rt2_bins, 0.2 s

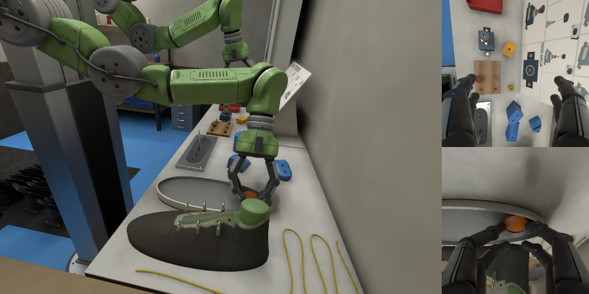R 492 -213 35, 1 -43 -90, 100 1 0, 30, tips 18 -22 146, 18 24 145, -18 18 145, -18 -17 144. L 412 228 194, 25 18 -95, 97 0 25, 126, tips 18 74 147, 18 -74 147, -18 -74 147, -18 74 147. Base. Camera 466 -583 349, -12 87 -47, 98 17 7

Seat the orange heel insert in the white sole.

0 128 128 128 128 128 128 236 128 129 128 128 127 128 128 127 128 128 129 128 128 128 128 128 128 128 0 128 128 128 128 128 128 128 128 128 128 128 128 128 128 128
